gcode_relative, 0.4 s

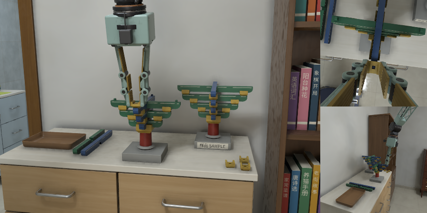R 664 -420 219, 18 0 -98, 0 -100 0, 27. Camera -260 -678 378, 96 19 -19, 20 -98 -1

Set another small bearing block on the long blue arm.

G91 G1 X0.1 Y0.0 Z-1.0 A0.0 B0.0 C0.0 S37.7
